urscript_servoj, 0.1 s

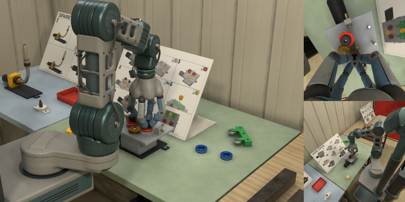R joints 58 -78 -3 128 0 55 79, 409 -47 953, 0 0 -100, 50 -86 0, 18, tips 0 -18 157, 19 0 157, 0 19 158, -18 0 157. Torso joints 574. Base. Camera -474 -1022 1631, 62 66 -42, 73 -68 -1
servoj([1.0161, -1.3594, -0.0516, 2.2348, -0.0004, 0.9586, 1.3860])
rq_move(226)
set_thumb([0.000, -0.018, 0.157])
set_index([0.019, 0.000, 0.157])
set_middle([0.000, 0.019, 0.158])
set_ring([-0.018, 0.000, 0.157])
set_torso([0.574])
set_base([0.000, 0.000, 0.0000])

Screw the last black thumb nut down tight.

servoj([1.1210, -1.4818, 0.0171, 2.1610, 0.0066, 0.9635, 1.8690])
rq_move(250)
set_thumb([0.000, -0.002, 0.149])
set_index([-0.003, 0.000, 0.145])
set_middle([0.000, -0.004, 0.144])
set_ring([0.002, 0.000, 0.145])
set_base([0.000, 0.000, 0.0002])
